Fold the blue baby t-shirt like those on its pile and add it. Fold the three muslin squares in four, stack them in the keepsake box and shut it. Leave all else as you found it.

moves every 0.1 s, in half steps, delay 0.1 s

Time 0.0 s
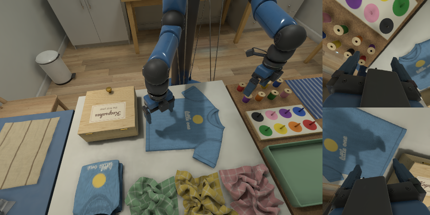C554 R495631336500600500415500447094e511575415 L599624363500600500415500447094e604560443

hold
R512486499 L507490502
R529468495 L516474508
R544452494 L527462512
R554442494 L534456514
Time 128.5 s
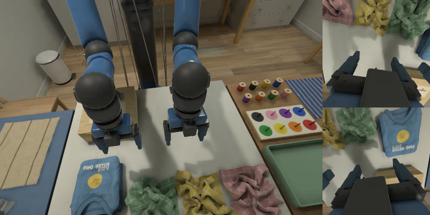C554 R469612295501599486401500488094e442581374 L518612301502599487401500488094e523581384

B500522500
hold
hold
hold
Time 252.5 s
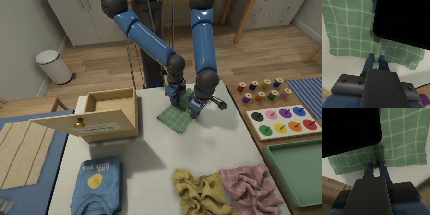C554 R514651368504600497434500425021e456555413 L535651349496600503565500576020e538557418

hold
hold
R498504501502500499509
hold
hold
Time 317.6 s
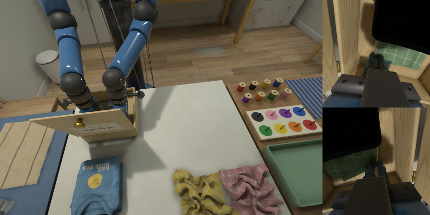C554 R426646335507599487512487402016e396571416 L454646339496599485488514598016e483567420

R501476492494500499500 L500474490494500499500
R500460497486500498500 L500460497486500498500
R500446503480500497500 L500446503483500498500
R501432504480500497500 L499432506483500498500
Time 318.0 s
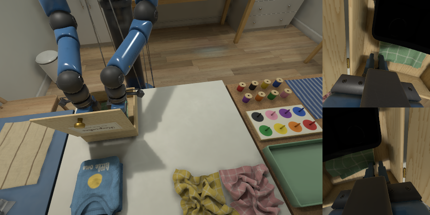C554 R426641333507598483511482402016e395571418 L455641336497598481488519597016e483568422

R499422508489500499500 L499422508487500500500
R497416512 L500416513494500499500
R498420517 L498420517
R499430518 L496430518
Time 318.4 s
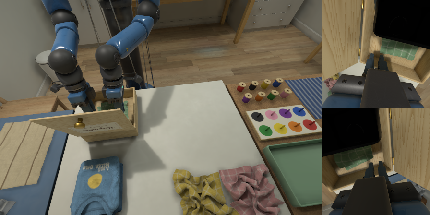C554 R426624335509596473511473404016e393573425 L454624339498596472488528595016e485570429

R500456513 L498454514
R499482506 L499482506
hold
hold
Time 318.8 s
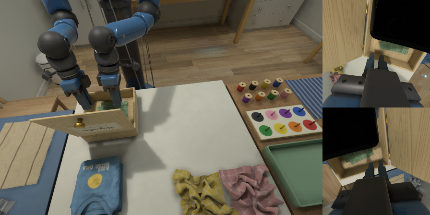C554 R426614338508596474511473404016e393573427 L454614341498596472488528595016e485571431

hold
hold
B500502500
B502509500
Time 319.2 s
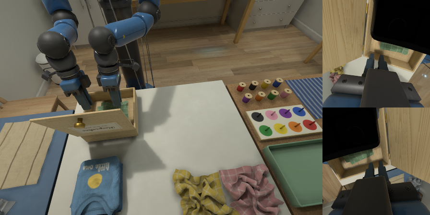C554 R426614338508596474511473404016e393573426 L454614341498596472488527595016e485571430

B504520500
B507533500
B509544500
B511552500
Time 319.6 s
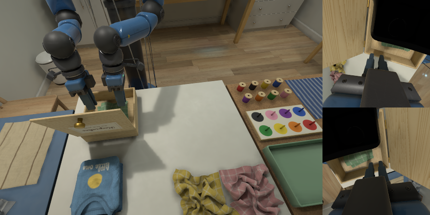C554 R432614337509596474511473404016e401573426 L461614341499596472488528595016e493571430

B512558500
B513561500
B513562500
B512560500
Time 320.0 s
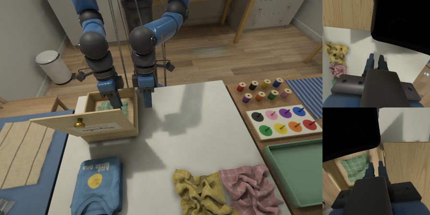C554 R459614335508596474511473404016e426573424 L488614338498596472488527595016e519571428

B511556499
B510549499
B509541500
B507532501
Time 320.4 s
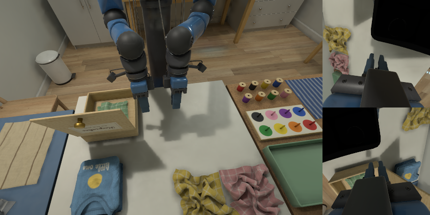C554 R485614333508596474511473404016e451573422 L513614336498596472488527595016e544571426

B504521500
B502508500
L494498502
hold
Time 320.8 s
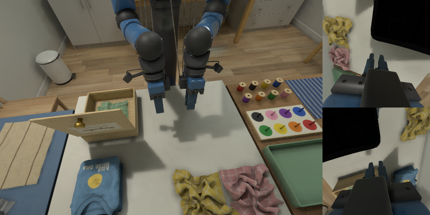C554 R496614332508596474511473404016e462573421 L524615335497596472488527595016e554571425

hold
hold
hold
R506494491500516497500 L516494491500488503500 B500500500
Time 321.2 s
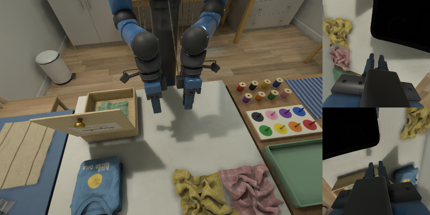C554 R493614332509596474511473404016e461573421 L522614335498596472488528595016e554571425

R504490479501530494503 L525488481501478504500
R502488473502534493500 L529484475501474504500
R501486472502536493500 L532484473501472504503
R504484469502536493500 L540484470499472506500
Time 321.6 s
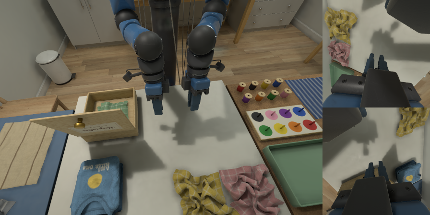C554 R495613329507596473496473404016e462572417 L526613333499596472477527594016e554570422

R507484467501536492500 L544482469499474506500
R509484466501536492500 L541480468501474504500
R507484467501536494500 L539480468501474504500
R506482465501534494500 L534480466498474504500
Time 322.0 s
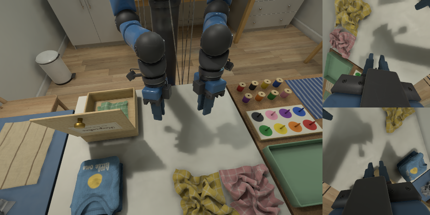C554 R496609321505596473465476409019e465570410 L536608325501596472455525586019e555569417

R506482465502534493503 L532480466499472506500
R506482465502536493500 L527480467500470507500
R509480466501536492500 L524480466500470507503
R512480466501536492500 L523482465500470507500
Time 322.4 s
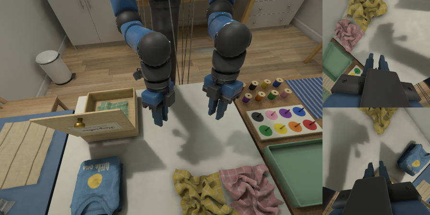C554 R497606313502596473441480422019e468567402 L543604318502596473437523574019e556566410

R513478465502536493500 L524480462500470507500
R513478465502536493500 L522480463500470507500
R515478463502536493500 L519480463502470509500
R516480465502536493500 L519480463502470509500
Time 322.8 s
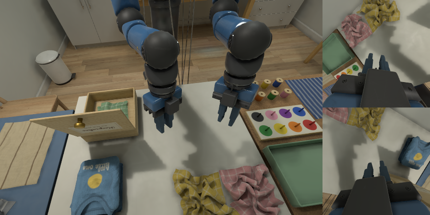C554 R500601306501597474421485441022e472563393 L548600309503596474420518557022e557562402

R514480466501536492503 L516480462500468507500
R514484466501536492500 L514482466500470507500
R513486467502536493500 L513482467499470508500
R514488469501536494500 L512484466500470507500
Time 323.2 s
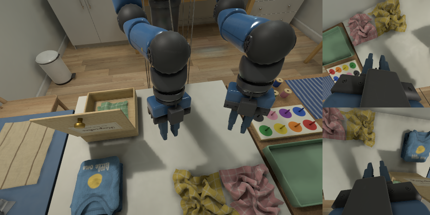C554 R503597298499597476407491465022e475557385 L552596301503597476408512537022e557556393

R516490468502536496500 L512486466502472506500
R516490468502536496500 L510486467501474504500
R516490468502536496500 L510486467499474506500
R516492468502538496500 L510484467499474506500
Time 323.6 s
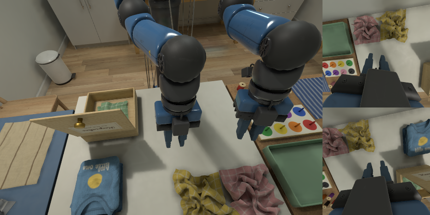C554 R507595291496598478400495492025e479550377 L554593294504597477402507516022e558550386

R515492471502538496500 L509484468501474504500
R515492473504536495500 L507488472501474504500
R513492475502536493500 L505490474499474506500
R511494479501536494500 L506490478499474506500
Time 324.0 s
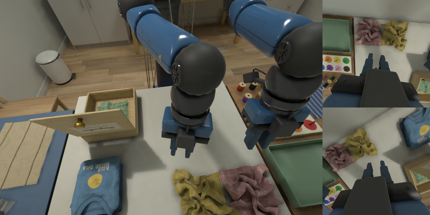C554 R510594284494598482402497520025e483540368 L556590287504598478400504496022e558543379

R508496484502534496500 L505492484501476504500
R505496494502520499500 L501494492501484504500
R502498499500506500500 L500496497
L501500502500500500500
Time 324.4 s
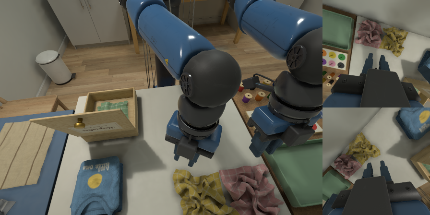C554 R512593280493599485409500542025e485531363 L557589283504598479402500480022e559538375

hold
L498498501
hold
hold
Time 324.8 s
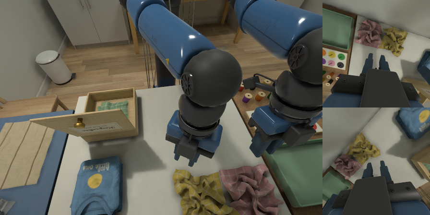C554 R512593280493599485409500542025e486531363 L557589283504598479402500479022e559538375

L498500501
hold
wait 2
R500502500 L500500500
R500508500e500510500 L500508500e500510500
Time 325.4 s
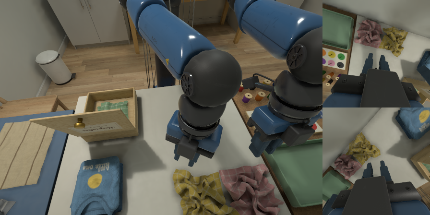C554 R512593280493599485409500542025e486531363 L557589283504598479402500480022e559538375

R500518500e498524501 L500520500e500524500
R500532500e498536501 L501532502e500534500
R500540500e500540500 L500540500e500540500
R500548500e500542500 L500548500e498544501
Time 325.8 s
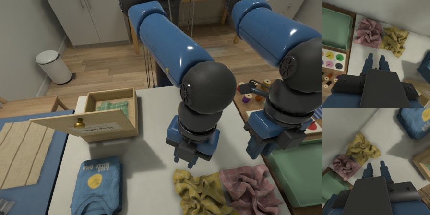C554 R512598280493599485409500542025e485536363 L557594283504598480402500480022e559542375

R500552500e500542500 L500552500e498544501
R500548500e500542500 L498550501e498544501
R500542500e500544500 L498542501e500544500
R501540502e498544501 L501540502e500544500
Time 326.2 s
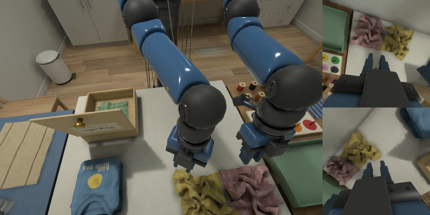C554 R512610280492599485409500542025e486545363 L557606283504598479402500480022e559552375

R501540502e498544501 L501540502e500542500
R500542500e498542501 L500542500e500542500
R500542500e500542500 L500542500e500542500
R500542500e498542501 L500540500e500542500
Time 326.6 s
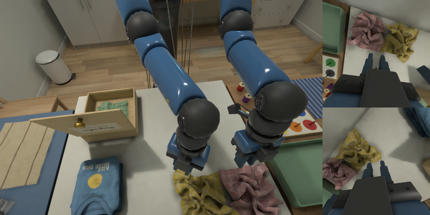C554 R512619280493599485409500542025e486555363 L557615283504598479402500480022e559562375

R500542500e498544501 L498540501e500542500
R500542500e498544501 L498542501e500544500
R498544501e498544501 L500544500e500544500
R498542501e498544501 L501544502e500542500
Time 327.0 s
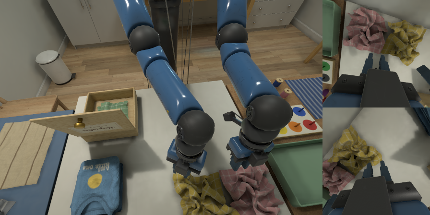C554 R512629280493599485409500542025e486564363 L557624283504598479402500480022e559571375

R500540500e498542501 L501540502e500542500
R501540502e500542500 L500540500e500542500
R501540502e500542500 L500540500e500542500
R500534500e498542501 L500534500e500542500
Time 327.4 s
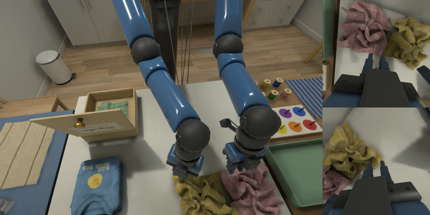C554 R512637280493599485409500542025e486574363 L557633283504598479402500480022e559580375

R500524500e498540501 L500524500e500538500
R500514500e498526501 L498514501e500524500
hold
hold
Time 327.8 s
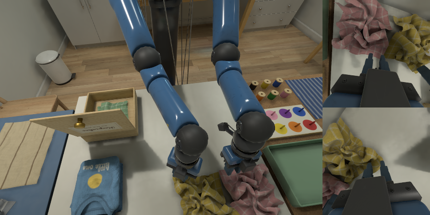C554 R512643280493599485409500542025e486582363 L557639283504598480402500480022e559588375

hold
hold
hold
R500510503
R499518506500498500497
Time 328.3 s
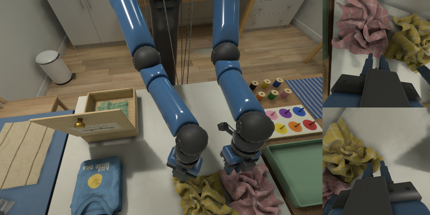C554 R512643280493599485409500542025e486582363 L557639283504598479402500480022e559588375

R500520507499496498500
R501520504499496498500
R501522502
R501522502
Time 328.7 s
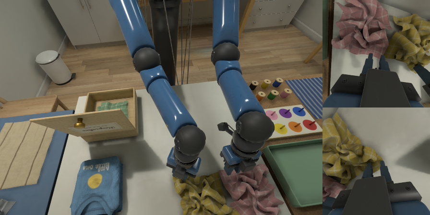C554 R512647281493599484408500540025e485584364 L557639283504598479402500480022e559588375

R500516500
R500510500
R500506500
hold
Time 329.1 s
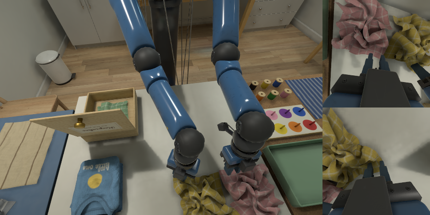C554 R512650281493599484408500540022e485583364 L557639283504598479402500480022e559588375

hold
R500506500500498500490
hold
hold
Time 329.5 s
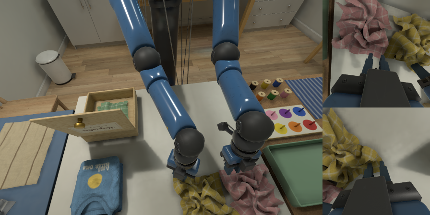C554 R512650281494598484408500540022e485583364 L557638283504598479402500480022e559588375

hold
R500506503500500500497
hold
R498506501503502500503
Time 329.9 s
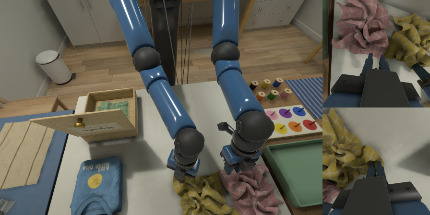C554 R512650281494598484408501539008e485583364 L557638283504598479402500480022e559588375

hold
R500506503500500500495
hold
R498506501500500500494
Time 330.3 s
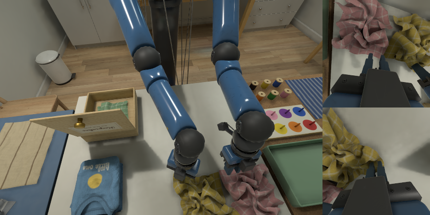C554 R512650281494599484408500540011e485582364 L557638283504598479402500480022e559588375

R498506501500500500494
hold
hold
hold
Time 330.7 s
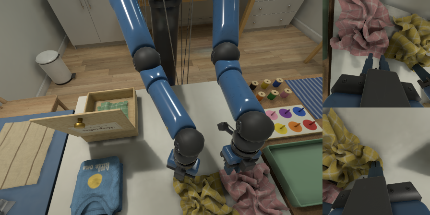C554 R512650281494598484408501540001e485583364 L557638283504598479402500480022e559588375

hold
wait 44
R500496503 L496500498
R500486503501498502500 L493502498
R496482501498492501500 L490504497
